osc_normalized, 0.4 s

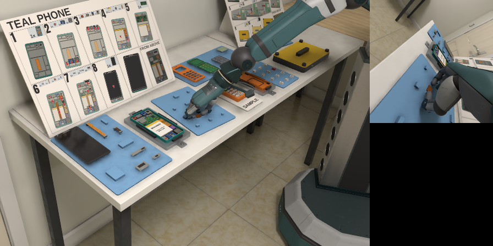R 348 -688 802, -21 -22 -95, 71 -71 1, 10, tips 18 29 107, 18 65 108, 6 44 74. Base. Camera 1377 -567 1507, -81 -12 -58, -20 98 7

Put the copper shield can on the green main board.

[0.000, -0.003, -0.004, 0.000, 0.000, 0.000, 0.97, 0.000, 0.008, 0.000, 0.007, -0.014, 0.001, 0.000, 0.000, 0.000, 0.000, 0.000, 0.000]
